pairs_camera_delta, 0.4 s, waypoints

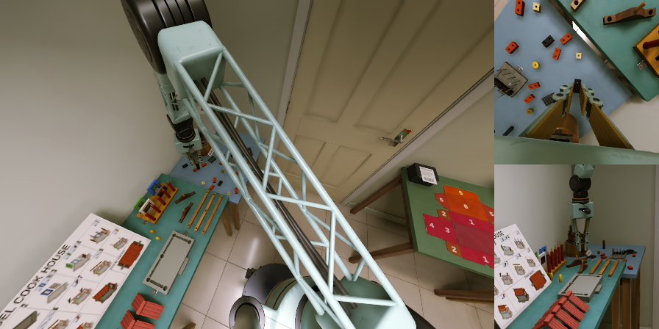R -300 -5 1033, -2 56 83, -96 22 -17, 16. Camera 944, 0 -57 -82

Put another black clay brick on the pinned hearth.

position x=+113 y=-28 z=+17 rotation rx=-0.2 ry=-15.0 rz=-23.7 grip=-7
